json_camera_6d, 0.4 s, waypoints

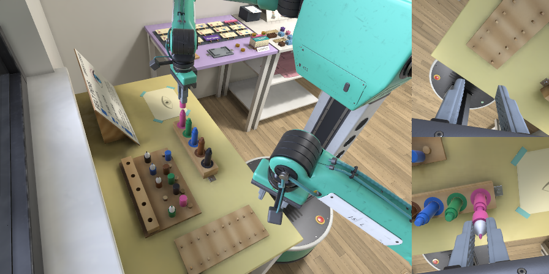R -82 -139 897, -8 69 72, -46 -67 59, 15. L 159 151 608, 2 57 82, -84 -43 32, 40. Base. Camera 733, 8 -69 -72
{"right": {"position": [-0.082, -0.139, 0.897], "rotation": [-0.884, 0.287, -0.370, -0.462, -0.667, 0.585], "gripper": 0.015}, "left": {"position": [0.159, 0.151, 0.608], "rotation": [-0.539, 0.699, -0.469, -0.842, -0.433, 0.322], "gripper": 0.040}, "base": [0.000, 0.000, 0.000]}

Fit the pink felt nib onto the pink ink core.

{"right": {"position": [-0.083, -0.129, 0.908], "rotation": [-0.883, 0.288, -0.372, -0.463, -0.671, 0.580], "gripper": 0.000}, "left": {"position": [0.160, 0.152, 0.608], "rotation": [-0.533, 0.704, -0.470, -0.846, -0.429, 0.318], "gripper": 0.040}, "base": [-0.001, 0.000, 0.000]}
